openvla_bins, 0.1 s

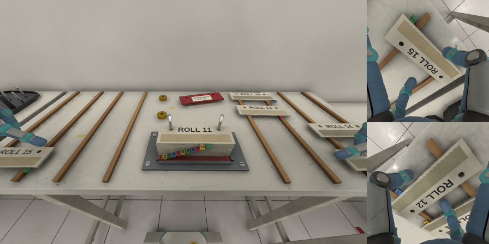R 397 70 245, 0 73 68, -3 -68 73, 56, tips 0 -34 123, 96 0 109, 0 35 123, -93 0 112. L -353 45 227, 0 73 68, 2 68 -73, 56, tips 0 35 123, 95 0 110, 0 -35 123, -93 0 111. Base. Head 0 43. Camera 235, 0 -73 -68

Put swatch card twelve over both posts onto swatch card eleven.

128 128 128 128 128 128 88 128 125 127 128 128 128 128 128 126 128 128 129 128 128 128 128 128 128 114 128 128 128 128 128 128 128 128 128 128 128 128 128 128 128 128 128
